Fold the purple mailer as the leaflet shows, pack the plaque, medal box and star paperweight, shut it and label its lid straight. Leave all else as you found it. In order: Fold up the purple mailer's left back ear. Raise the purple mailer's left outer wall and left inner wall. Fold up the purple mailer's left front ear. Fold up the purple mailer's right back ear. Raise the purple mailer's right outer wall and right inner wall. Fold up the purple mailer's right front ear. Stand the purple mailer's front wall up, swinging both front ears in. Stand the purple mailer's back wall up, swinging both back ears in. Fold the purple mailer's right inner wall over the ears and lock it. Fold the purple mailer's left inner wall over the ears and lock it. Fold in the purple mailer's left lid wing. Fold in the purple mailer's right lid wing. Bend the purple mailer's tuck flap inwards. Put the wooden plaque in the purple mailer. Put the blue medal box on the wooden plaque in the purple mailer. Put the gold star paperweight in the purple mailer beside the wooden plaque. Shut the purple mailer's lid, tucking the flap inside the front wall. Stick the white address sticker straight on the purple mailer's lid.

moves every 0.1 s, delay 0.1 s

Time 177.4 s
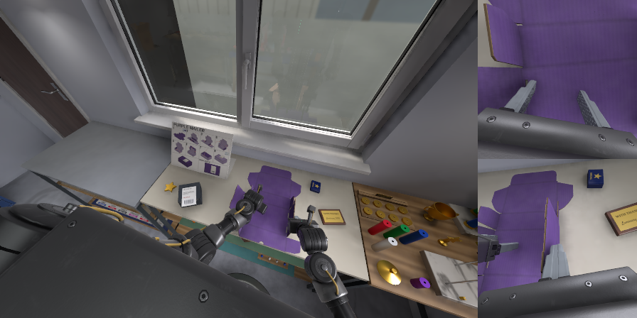C548 R576687321512576563599496486000e585646209 L530715349519595527582500443075e471642280

R520539461501509500500
R504553463501507499500
R499554466502506499500
R498546476501505499500
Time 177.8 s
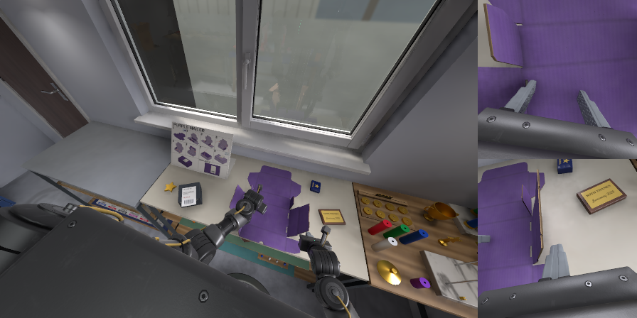C548 R584701305520575563597497474000e583645196 L530715349519595527582500443075e471642279

R499537487501503500500
R500525497
R500517500
R498508503
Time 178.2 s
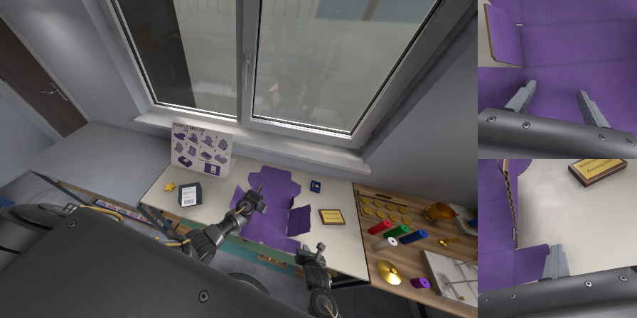C548 R584714300522574564596497471000e581645195 L530715349519595527582500443075e471642279

R494504504
R492504505
R490504506
R491504506
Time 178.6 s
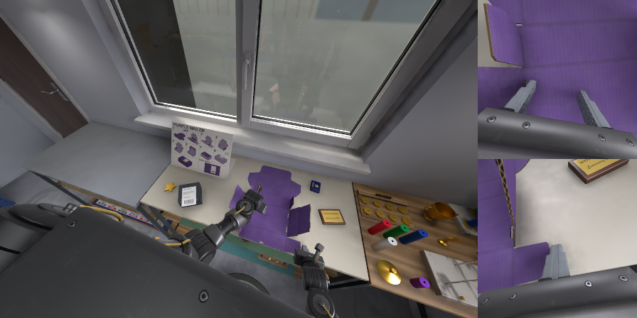C548 R583714300523573564595496470000e579645196 L530715350519594527582500443075e471642280

hold
R495501505
R497498504
R496493504
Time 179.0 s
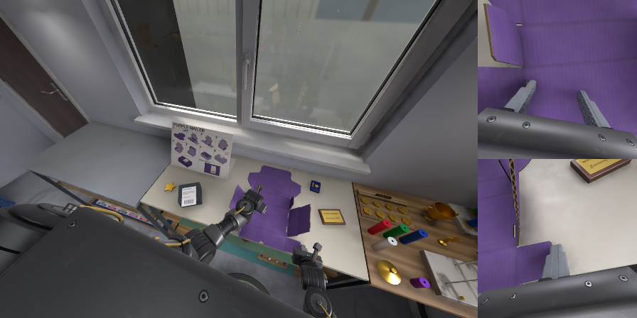C548 R581714300523574563595496470000e578645196 L530715349519594527582500443075e471642280

R495488504
R493484505
R490480506
R484477508
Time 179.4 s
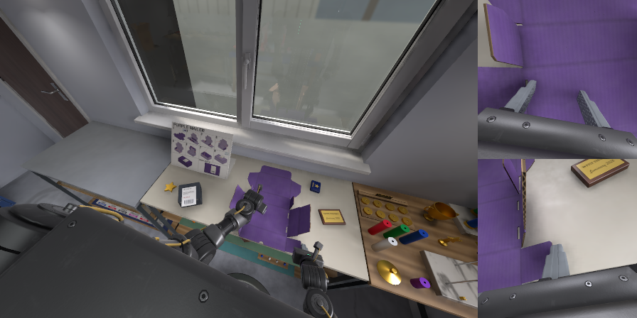C548 R581710300523574563595496470000e578645195 L530715349519595527582500443075e470642280

R477476511500498501500e493502504
R469481514500494501500
R463488516500489501500
R459499517499485501500
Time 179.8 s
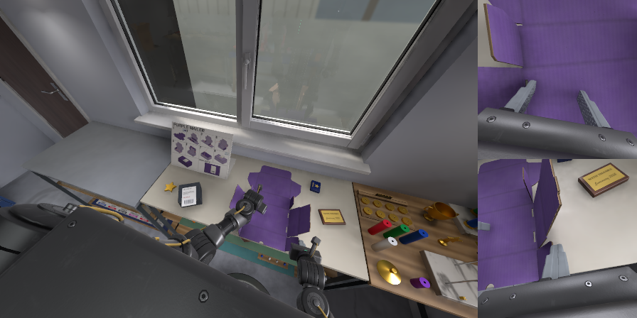C548 R574701303522574564596496472000e576646196 L530715350519594527582500443075e471642280

R463505517500485500500
R467515514500487500500
R473522511500489501500
R480526509499493501500
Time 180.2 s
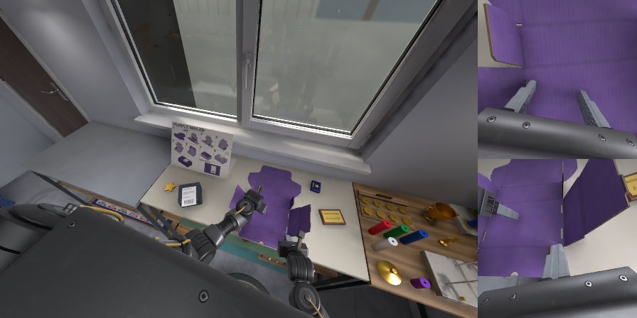C548 R560702308510574567599496490000e574646199 L530715349519595527582500443075e471642279

R487526506
R493519504
hold
hold
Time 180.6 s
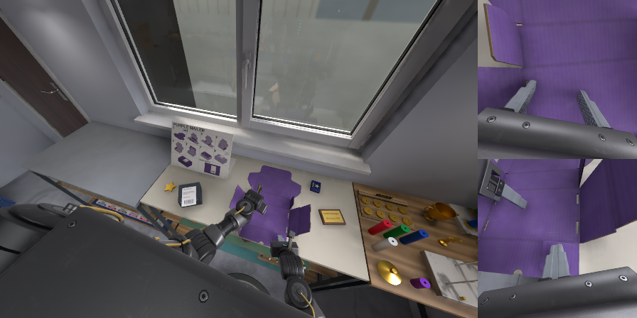C548 R554711309505574567600496496000e572647203 L530715349519595527582500443075e471642279

hold
hold
hold
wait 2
R500493498492501501540
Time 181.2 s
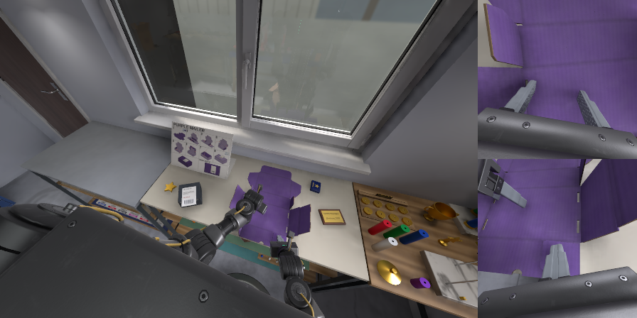C548 R553711309505574567600497496000e572647203 L530715349519595527582500443075e471642279

R499485493483503503540
R497475488474505504540
R495473484469507504540
R490477479466508502540
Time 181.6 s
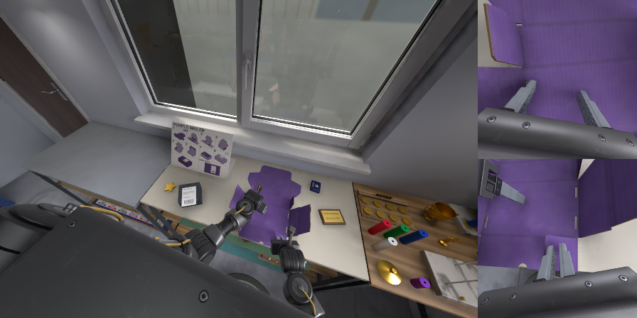C548 R553706307505585552600498493016e571647206 L530715349519594527582500443075e471642280

R487488475466508499540
R488509473469508494540
R490527477473508492531
R493535487483505494500
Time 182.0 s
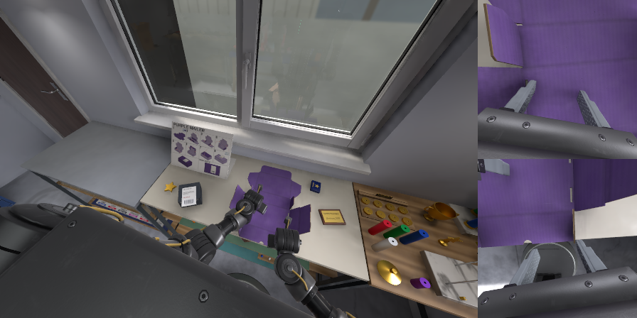C548 R549701297510599513598492485074e578646227 L530715349519595527582500443075e471642279

R497532498
R500520502
hold
R502502503
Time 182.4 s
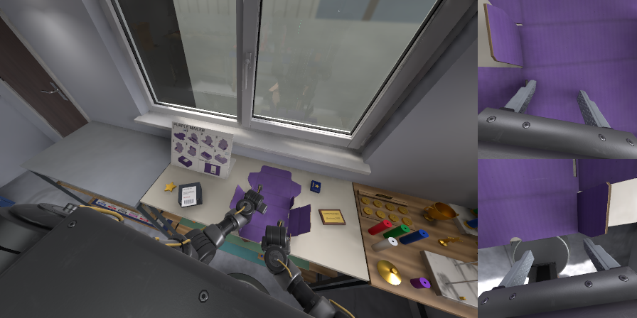C548 R547712293516599497597484482090e569646230 L531715349519594527582500443075e471642279

hold
hold
R502501505
R504501508499498499500
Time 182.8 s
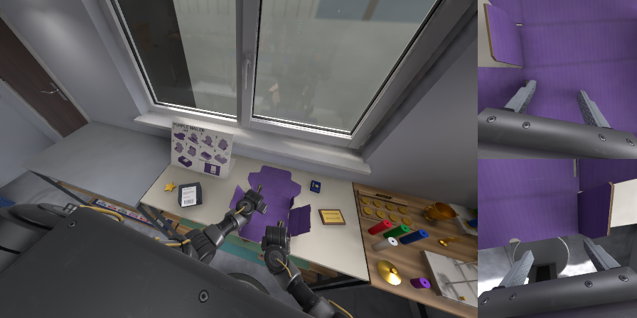C548 R547712294516599498597484482090e569646230 L530715349519595527582500443075e471642279

R505497509499496496500
R504494507499493493500
R505489507500491494500
R505487509500490498500
